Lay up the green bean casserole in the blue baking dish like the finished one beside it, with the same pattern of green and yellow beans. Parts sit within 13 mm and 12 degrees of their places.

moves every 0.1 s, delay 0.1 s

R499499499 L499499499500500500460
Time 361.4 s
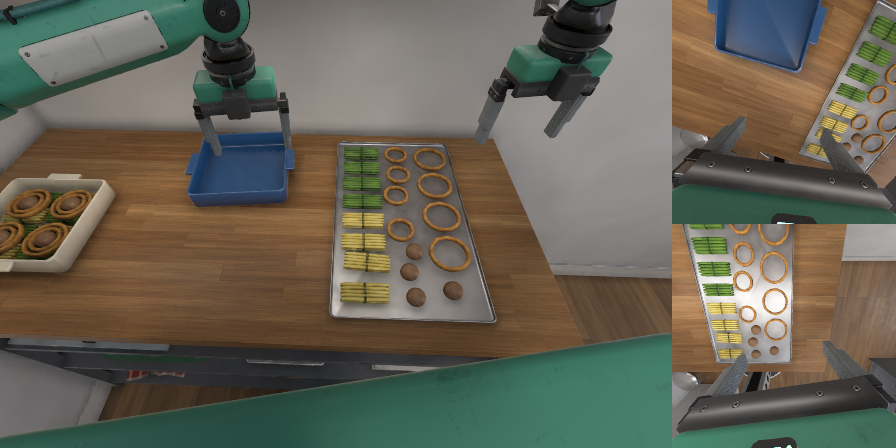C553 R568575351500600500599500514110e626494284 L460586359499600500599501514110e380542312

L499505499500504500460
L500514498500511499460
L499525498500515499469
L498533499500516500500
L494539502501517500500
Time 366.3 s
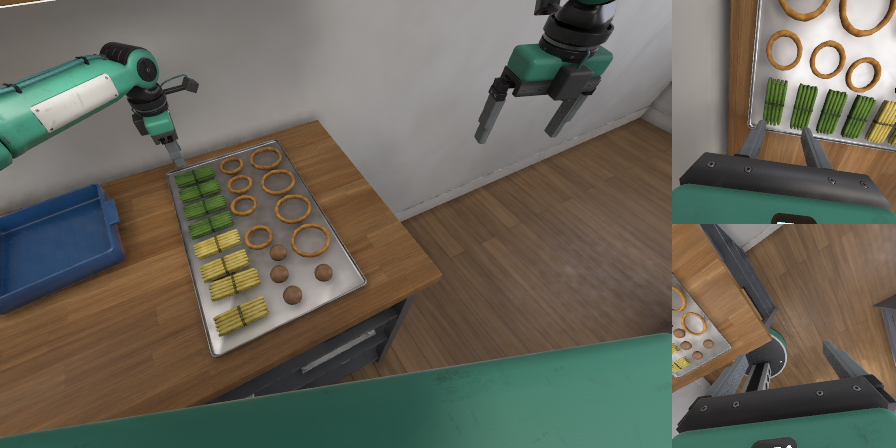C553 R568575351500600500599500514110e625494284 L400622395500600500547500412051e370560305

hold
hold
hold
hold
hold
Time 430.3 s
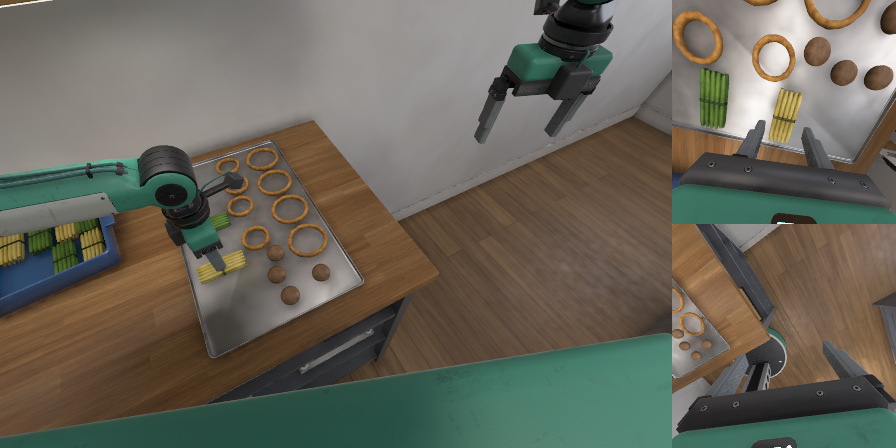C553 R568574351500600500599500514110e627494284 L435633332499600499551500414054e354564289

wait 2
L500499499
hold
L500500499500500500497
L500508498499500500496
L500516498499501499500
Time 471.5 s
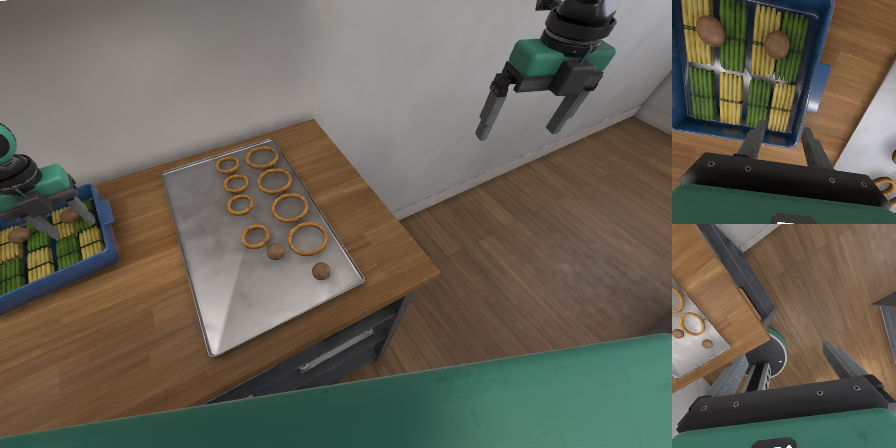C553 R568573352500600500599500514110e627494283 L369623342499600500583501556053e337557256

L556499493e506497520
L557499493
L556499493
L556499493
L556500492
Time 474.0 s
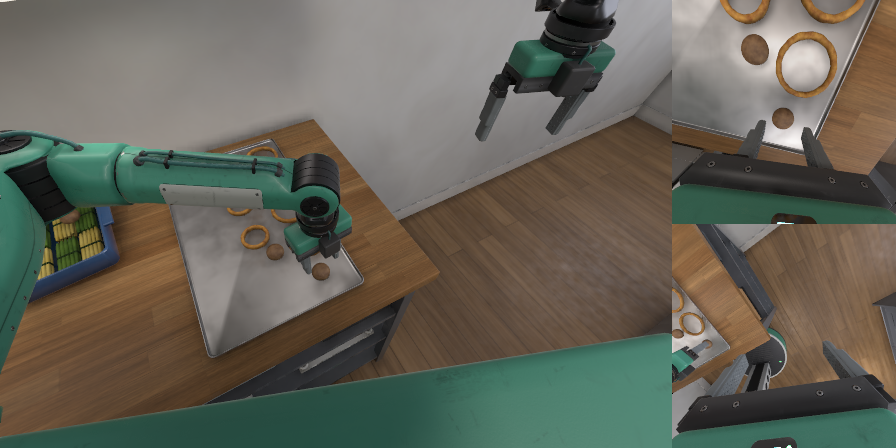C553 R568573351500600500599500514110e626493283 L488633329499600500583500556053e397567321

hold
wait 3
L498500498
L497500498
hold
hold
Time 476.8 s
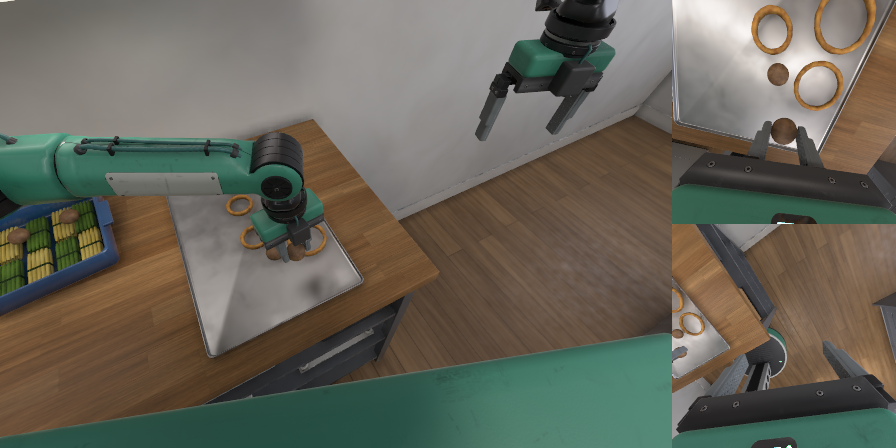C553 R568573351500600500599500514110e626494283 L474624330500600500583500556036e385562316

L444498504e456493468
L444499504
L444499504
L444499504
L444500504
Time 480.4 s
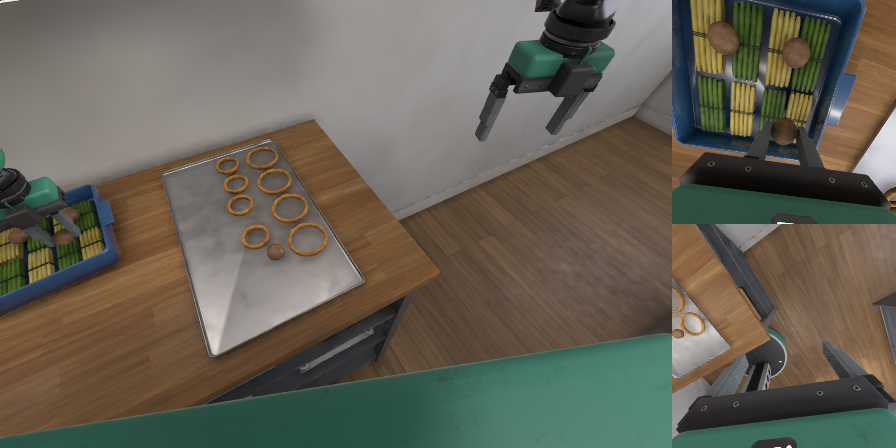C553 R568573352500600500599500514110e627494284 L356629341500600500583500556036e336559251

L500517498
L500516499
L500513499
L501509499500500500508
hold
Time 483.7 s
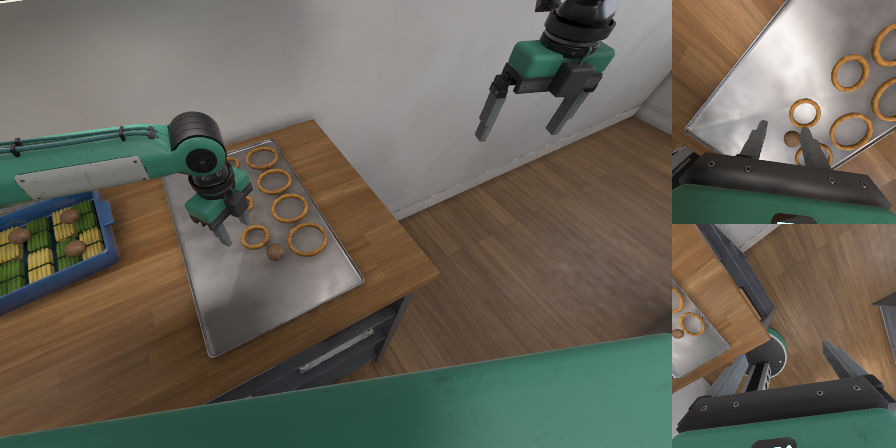C553 R568573351500600500599500514110e626494283 L448624341499600500544501590048e364560300

L537514499501491500500e529508523
L523516499500491500500
L512516499500491499500
L504511499
L500506499
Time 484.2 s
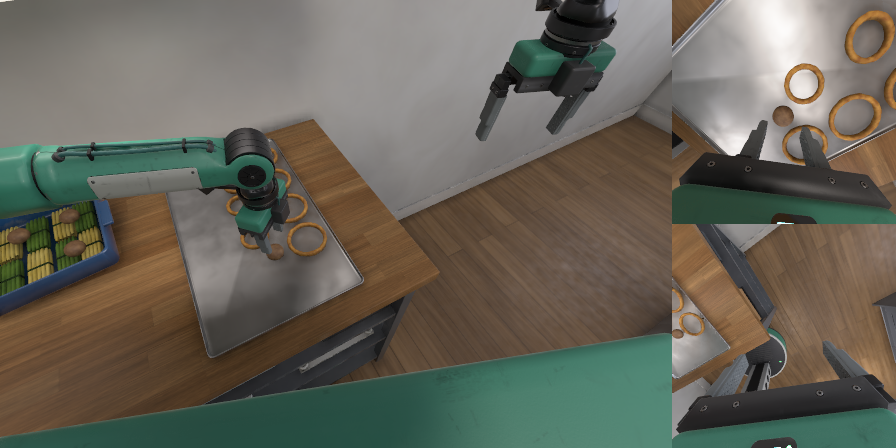C553 R568573351500600500599500514110e626494283 L463632341500600500529500596048e376564310

L499501499
L499500499500500500500
L499499499
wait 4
L498499498
hold
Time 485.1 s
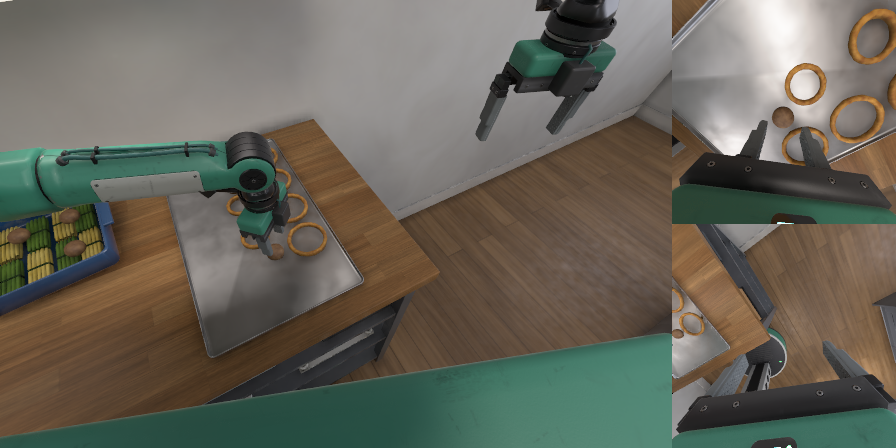C553 R568573351500600500599500514110e626494283 L463633341500600500528500596048e377565310

hold
hold
L498508499
L497517498500500500497
L497520498
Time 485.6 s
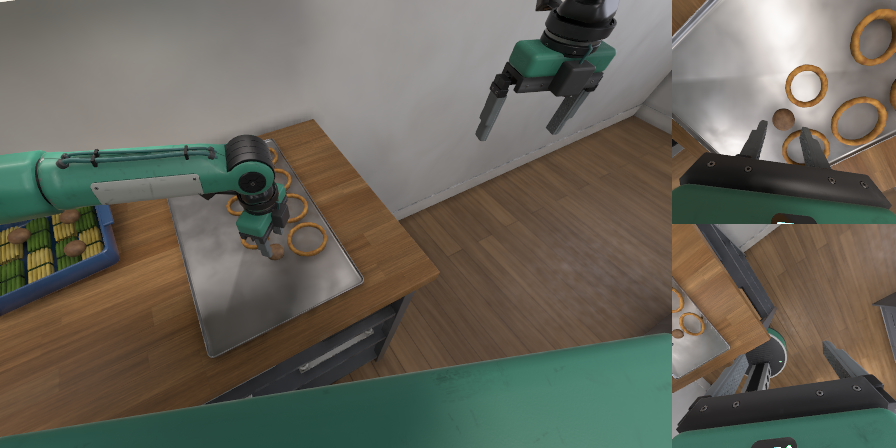C553 R568573351500600500599500514110e626494283 L462636341500600500528500596045e376567309

L498518499501500500497
L500514499
L500510499500500500497
hold
L499500499500500500497
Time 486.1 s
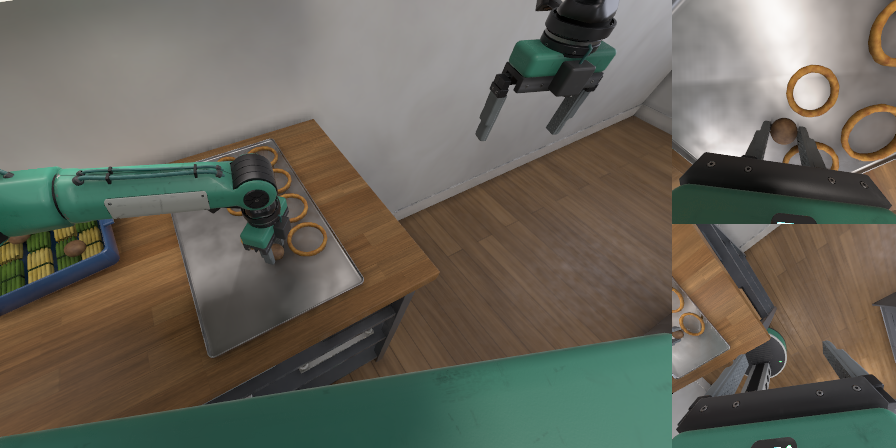C553 R568573351500600500599500514110e626494283 L462643340500600500528500596039e377571309

hold
hold
L499489499
L499478499e498487501
L495468498500500500497e495482499
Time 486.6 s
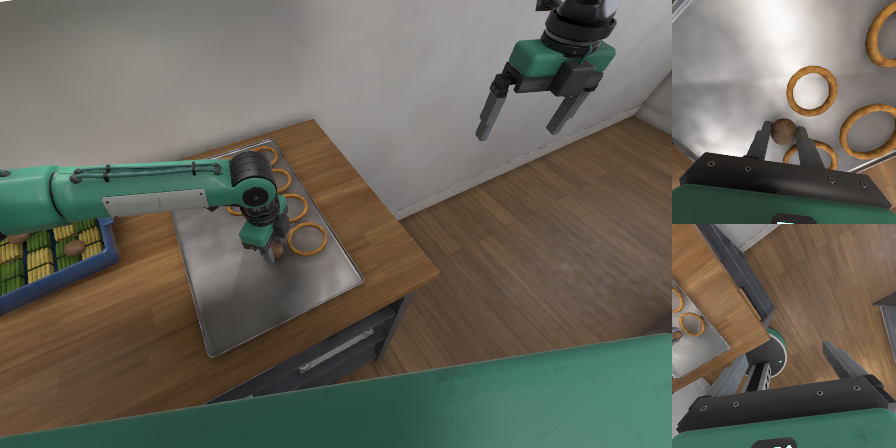C553 R568573351500600500599500514110e626494283 L462639340500600500528500596037e376569309

L488464497500500500496e488480494
L473466496500500500509e476480484
L459473494500500500497e469485475
L450483493500500500496e463489467
L447493493500500500509
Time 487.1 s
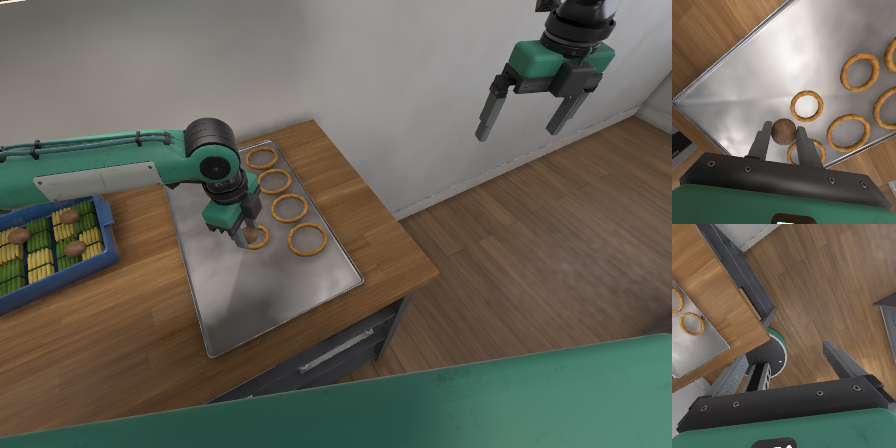C553 R568574351500600500599500514110e626494283 L449625339500600500528500596035e367561303

L446498493
L446499493500500500497
L446499492e472495459
L446499492
L446499493500500501496
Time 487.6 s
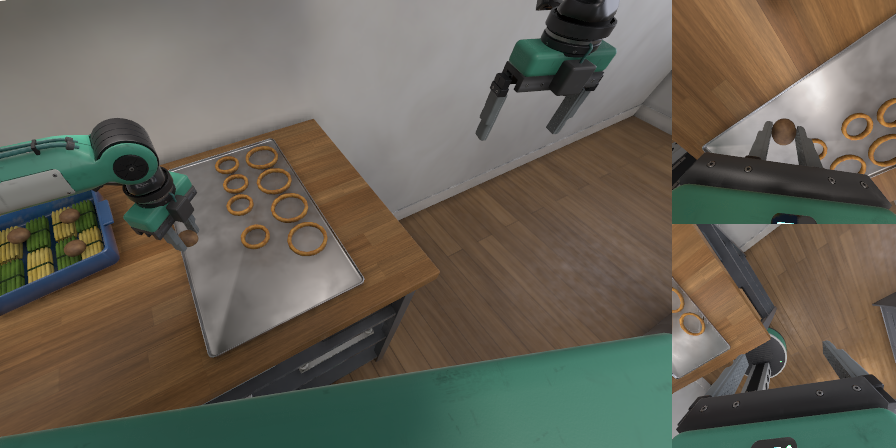C553 R568573351500600500599500514110e627494283 L420623335500600500528499596034e348558281

L446500493500500501509
L446500493
L446500493
L446499493e489495466
L446499493
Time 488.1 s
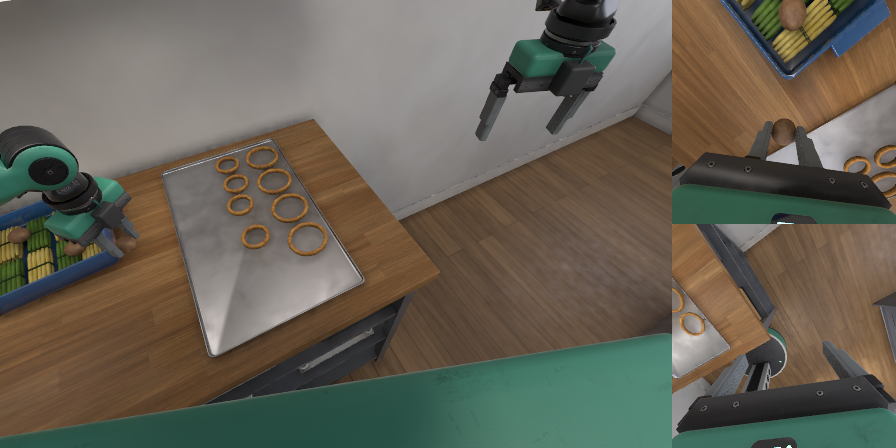C553 R568573351500600500599500514110e627494283 L391624332500600500529500596034e338558259

L447499493
L447499493
L447499493
L447499493
L447499493
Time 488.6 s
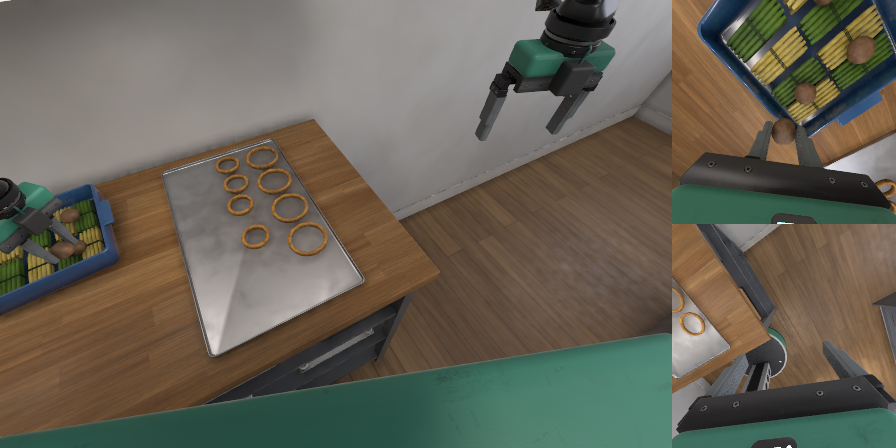C553 R568573352500600500599500514110e627494284 L362624329500600500528500596034e335557242

L447500493
L453503493
L461507494
L473510496
L484511497
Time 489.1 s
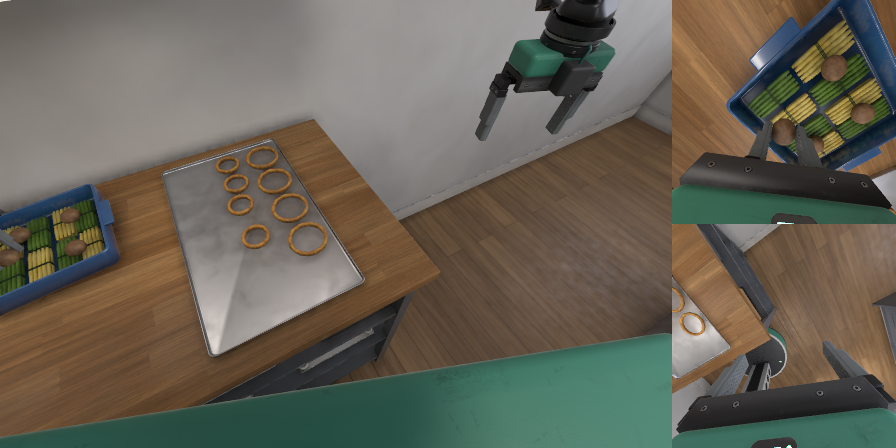C553 R568573352500600500599500514110e627494284 L337626326500600500528500596034e334557234

L493508498
L498503499
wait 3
L501499499
L502499499
L503499500
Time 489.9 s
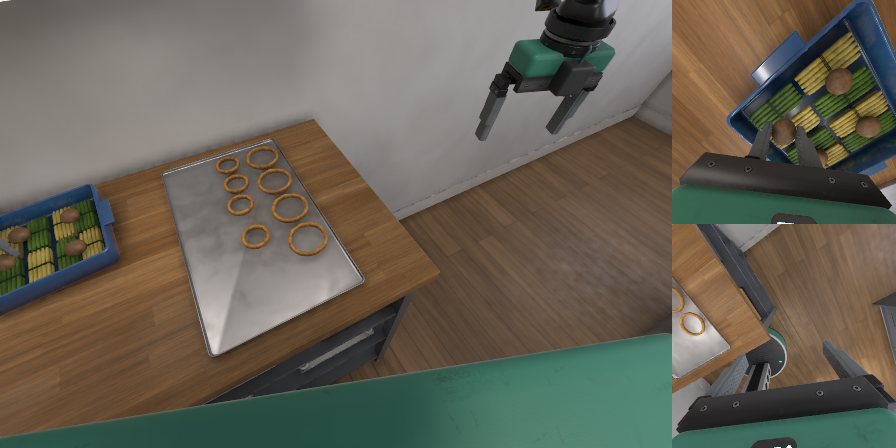C553 R568573352500600500599500514110e627494284 L334629326500600500528500596034e334558234

hold
hold
hold
L501506499
L500512500e500500506
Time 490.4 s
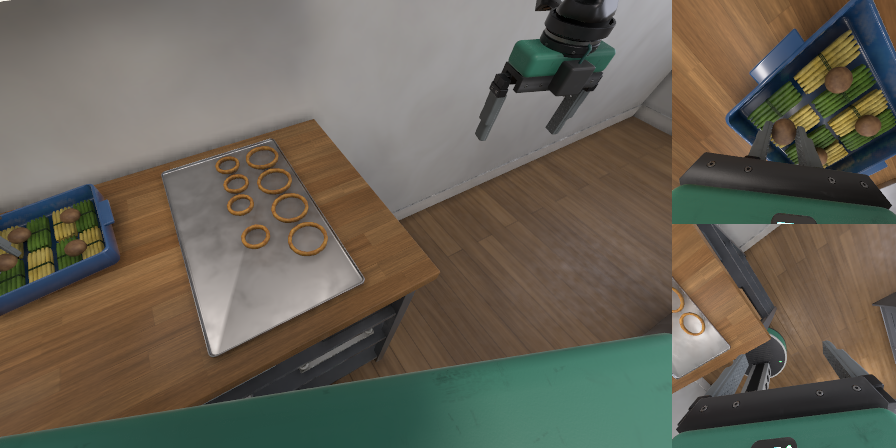C553 R568573352500600500599500514110e627494284 L335630326500600500528500596034e334558234

L500515500e500499507
L501515500
L501512500
L501508499500500500510
L501503499
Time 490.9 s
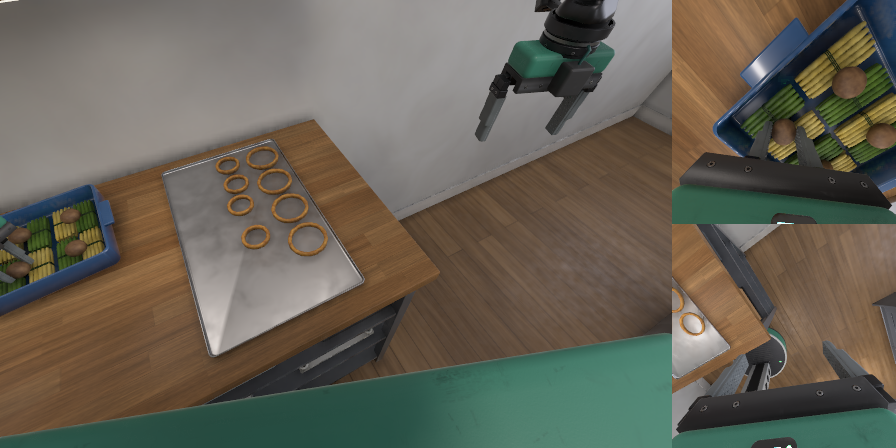C553 R568573352500600500599500514110e627494284 L334638326500600500528500596034e334558236

hold
hold
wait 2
L501489499
L502478500
L507470504
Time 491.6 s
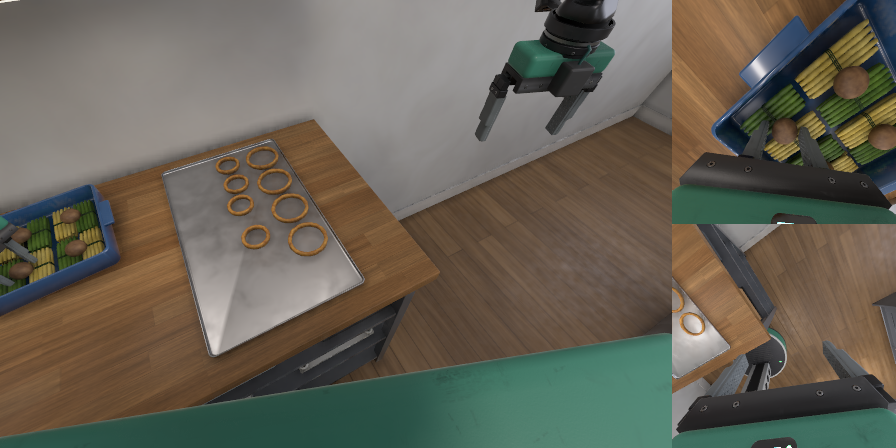C553 R568573352500600500599500514110e627494284 L335636326500600500528500596044e334558236

L515468509500500500533
L528475518
L538485526
L544493530
L545496530e507499539
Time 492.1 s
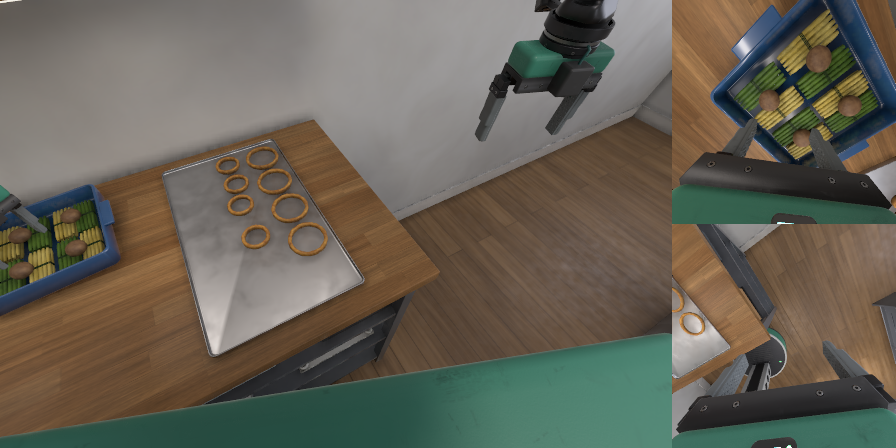C553 R568573352500600500599500514110e627494284 L347624336500600500528500596077e335558246

L545498530e509498541
L544499530e511498541
L544499530
L544499530
L545499530
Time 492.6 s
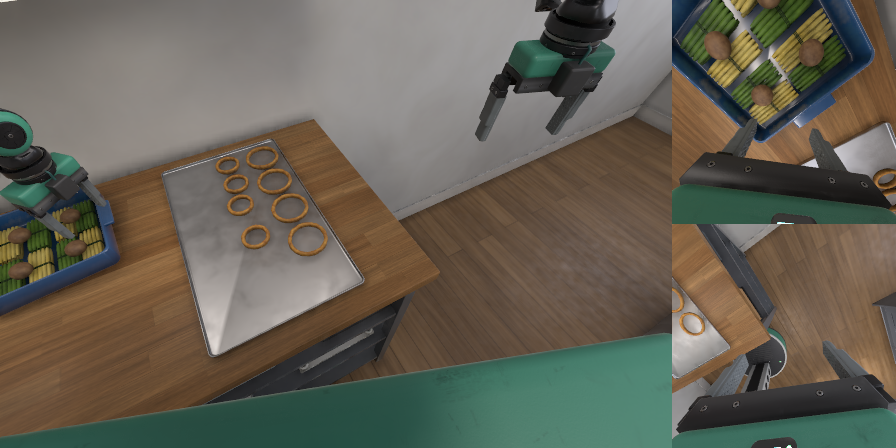C553 R568573351500600500599500514110e627494283 L369624350500600500528500596077e340557263

L545499530
L544499529
L544499529e525499541
L544498530
L544498530
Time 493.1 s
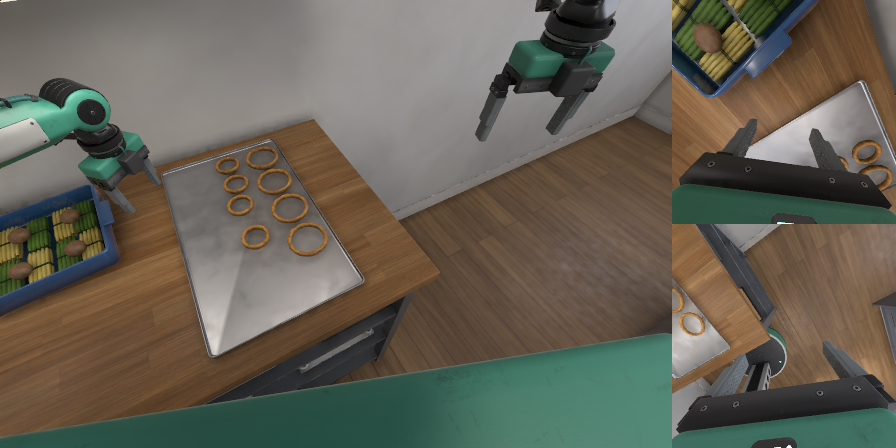C553 R568573351500600500599500514110e627494283 L392624367500600500528500596077e351558284

L544500529
L543500530
L543500530e538502536
L543502529e540502534
L538507525501499499500e536505527
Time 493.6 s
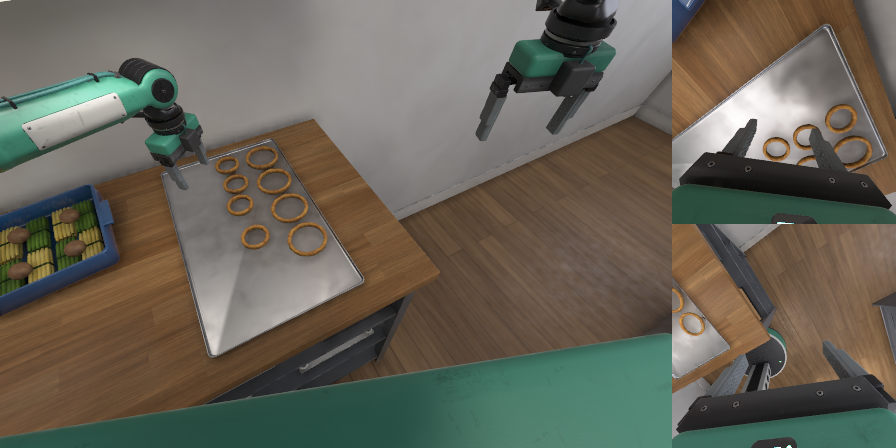C553 R568573351500600500599500514110e627494283 L418624385500600500528501596077e373559307

L530514519
L518517512
L508517505
L502510502
L500505499
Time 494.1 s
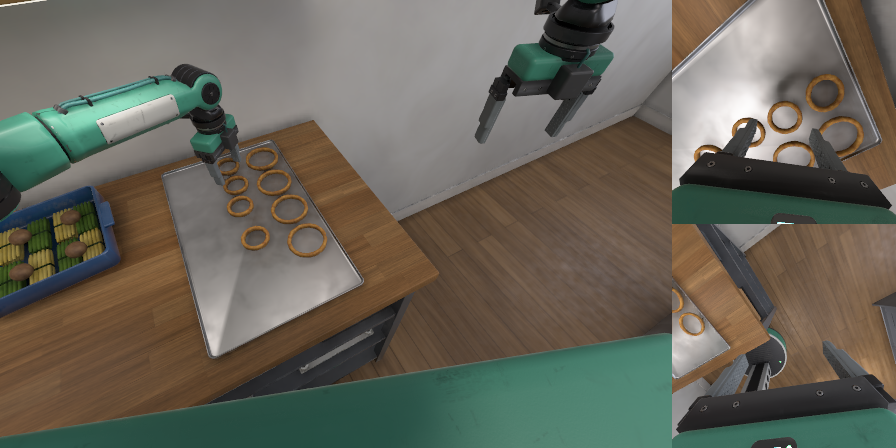C553 R568574351500600500599500514110e626494283 L429632393500600500527500596077e382564313

hold
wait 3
L499499499
L498499499
hold
hold
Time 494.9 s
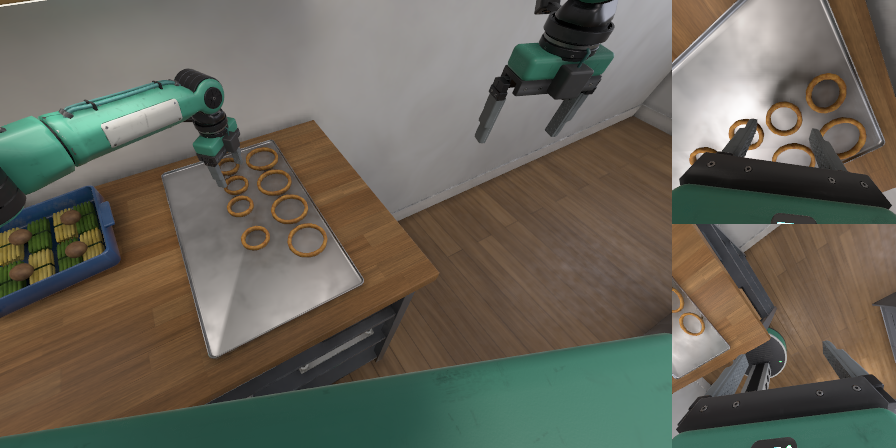C553 R568574351500600500599500514110e627494283 L429633393500600500528500596077e382565313

hold
L500509499500500501497
L501518500
L501521500499500500497
L501519499
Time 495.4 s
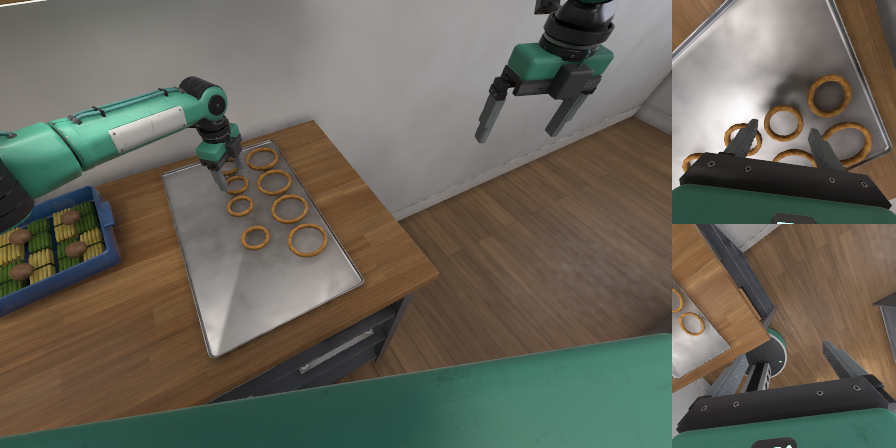C553 R568574351500600500599500514110e627494283 L429639393500600500528501596071e384568314

L500514499500500500497
L499509499
L499504499501500500497
hold
L500498499500500500497
